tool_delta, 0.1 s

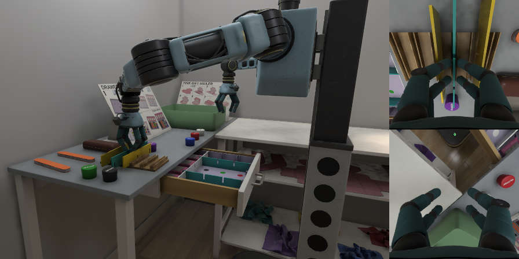R 169 164 1239, 0 100 0, -92 0 -38, 46, tips 19 -31 131, 19 32 131, -19 31 131, -19 -31 131. L -220 258 845, 0 100 0, -94 0 33, 9, tips 19 12 131, 19 -13 131, -19 -12 131, -19 13 131. Base. Camera 384, 0 21 98, 100 -2 0

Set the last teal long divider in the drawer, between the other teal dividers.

R500500500t500500500i500500500m500500500r500500500 L500500500500500500492t500496500i500505500m500504500r500496500 B500500500
